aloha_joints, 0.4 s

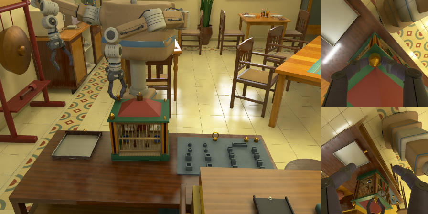R joints 132 60 -125 127 -65 19 -7, 325 -304 359, 7 24 -97, -96 26 0, 69, tips 0 -43 146, 0 42 147. L joints 101 -5 -113 76 -69 16 145, 403 55 258, 0 1 -100, -89 45 0, 18, tips 0 18 145, 0 -16 146. Torso joints 736. Base. Camera 1515 664 854, -84 -29 -47, -32 95 -1
[1.763, -0.087, -1.980, 1.325, -1.203, 0.282, 2.526, 0.14, 0.000, 0.018, 0.145, 0.000, -0.016, 0.146, 2.297, 1.042, -2.174, 2.218, -1.141, 0.339, -0.130, 0.55, 0.000, -0.043, 0.146, 0.000, 0.042, 0.147, 0.736, 0.000, 0.000, 0.000]

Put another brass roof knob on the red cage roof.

[1.742, -0.090, -1.989, 1.317, -1.193, 0.268, 2.522, 0.02, 0.000, 0.006, 0.141, 0.000, 0.002, 0.138, 2.297, 1.041, -2.174, 2.216, -1.141, 0.339, -0.131, 0.55, 0.000, -0.043, 0.146, 0.000, 0.043, 0.147, 0.736, 0.000, 0.000, 0.001]
